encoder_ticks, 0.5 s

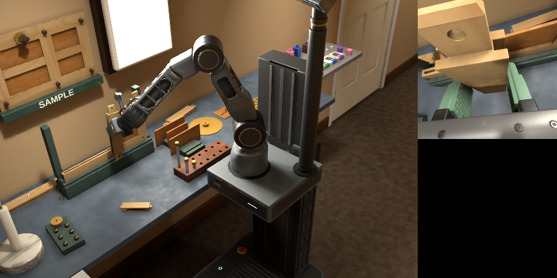R joints 44 17 118 -84 34 121, 341 -419 1063, 0 -78 -63, -100 6 -7, 45. Torso joints 542. Base. Camera 1063 882 1964, -56 -61 -56, -71 70 -5
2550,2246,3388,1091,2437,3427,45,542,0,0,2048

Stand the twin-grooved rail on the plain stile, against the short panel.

2551,2231,3396,1021,2459,3419,35,542,0,0,2048
